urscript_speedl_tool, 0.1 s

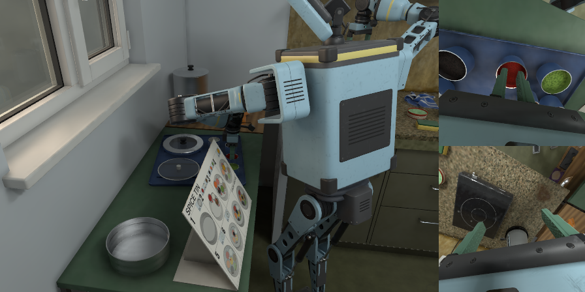R 673 377 1699, 0 100 0, -87 0 -49, 110. L 62 780 1351, 0 100 0, -6 0 -100, 19. Base. Camera 832, 0 48 88, 100 0 0

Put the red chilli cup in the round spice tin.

speedl(in_tool([0.000, 0.000, 0.000, 0.00, 0.00, 0.00]), a=5) # right
rq_move(0) # right
speedl(in_tool([0.000, 0.000, 0.000, 0.00, 0.00, 0.00]), a=5) # left
rq_move(157) # left
set_base([0.000, 0.000, 0.00])
